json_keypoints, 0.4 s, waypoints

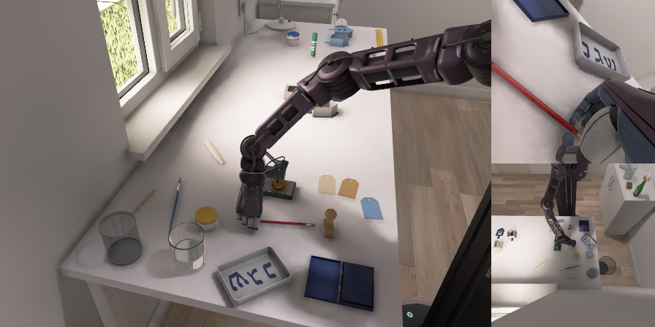R 411 -413 -2, -6 -9 -99, 59 80 -11, 6, tips 15 23 91, 16 46 91, 5 36 62, -8 33 56, -18 33 50. Camera 788 198 737, -40 -69 -60, -87 50 -1
{"arm": {"points": [419.0, -402.3, 116.8, 403.8, -423.1, -1.1, 419.0, -402.5, -3.8], "thumb": [14.5, 22.8, 90.7], "index": [15.8, 45.7, 90.5], "middle": [5.4, 36.4, 62.2], "ring": [-8.3, 33.4, 55.6], "little": [-18.3, 32.6, 49.5]}}

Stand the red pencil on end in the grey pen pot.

{"arm": {"points": [417.5, -403.0, 113.2, 403.2, -422.3, -4.8, 415.1, -406.2, -7.2], "thumb": [14.5, 28.4, 89.2], "index": [16.1, 42.1, 89.8], "middle": [5.4, 36.4, 60.2], "ring": [-8.4, 33.5, 54.9], "little": [-17.7, 33.1, 48.5]}}
